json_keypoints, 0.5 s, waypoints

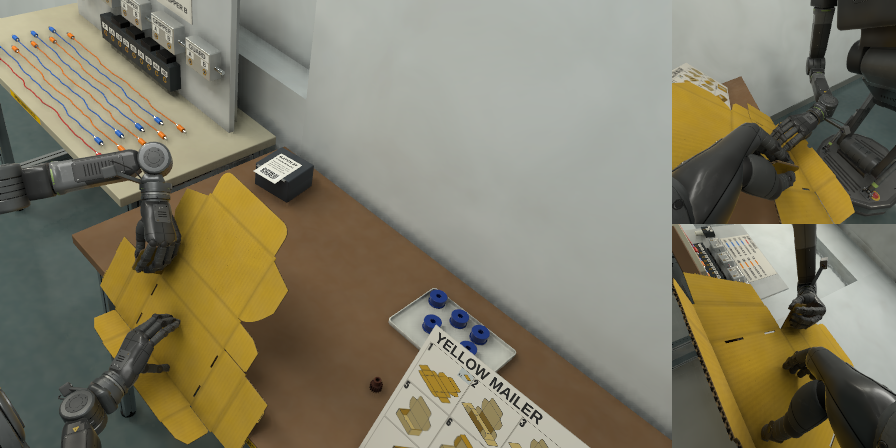R 421 25 17, 88 -1 -48, 43 46 78, 85, tips 15 -3 125, 21 97 126, 4 97 125, -12 98 122, -28 97 105. L 446 142 141, -39 0 -92, 16 98 -7, 1, tips 15 -35 124, 21 -50 125, 4 -52 125, -12 -52 122, -28 -53 110. Base. Camera -30 -772 1171, 57 49 -66, 72 -68 12
{"right": {"points": [315.2, 26.2, 74.6, 398.3, 0.3, -23.2, 443.1, 48.9, 58.0], "thumb": [14.9, -2.9, 124.7], "index": [20.8, 96.6, 125.5], "middle": [4.1, 97.1, 125.3], "ring": [-12.4, 97.6, 121.6], "little": [-28.2, 97.5, 105.4]}, "left": {"points": [492.9, 142.5, 251.7, 447.4, 152.5, 140.6, 444.0, 131.8, 142.1], "thumb": [15.2, -35.1, 124.2], "index": [21.0, -50.0, 125.0], "middle": [4.3, -52.3, 125.3], "ring": [-12.5, -52.3, 122.4], "little": [-28.1, -52.9, 109.7]}, "base": [0.0, 0.0, 0.000]}

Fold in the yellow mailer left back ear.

{"right": {"points": [327.6, 23.9, 81.5, 406.1, 0.7, -16.9, 449.8, 42.8, 48.4], "thumb": [11.8, 5.0, 125.9], "index": [20.8, 96.7, 125.5], "middle": [5.0, 94.2, 125.9], "ring": [-12.5, 98.0, 121.7], "little": [-27.7, 97.8, 105.4]}, "left": {"points": [495.3, 141.1, 246.6, 454.8, 150.5, 133.6, 452.0, 130.7, 134.7], "thumb": [19.6, -70.1, 107.1], "index": [19.2, -30.2, 114.7], "middle": [4.9, -43.4, 120.6], "ring": [-11.5, -46.3, 119.4], "little": [-26.3, -48.6, 108.9]}, "base": [0.1, 0.0, 0.000]}
